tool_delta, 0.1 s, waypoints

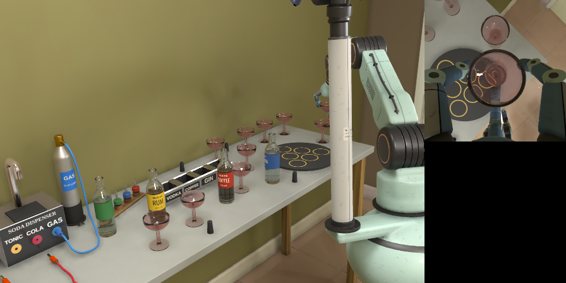R 486 571 1854, 3 89 45, 84 22 -50, 67, tips 0 -46 146, 41 24 147, -26 16 148. Base. Camera 776, -2 35 94, 100 6 0

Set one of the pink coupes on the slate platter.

R429440533506496487486t500504500i494495499m505497499
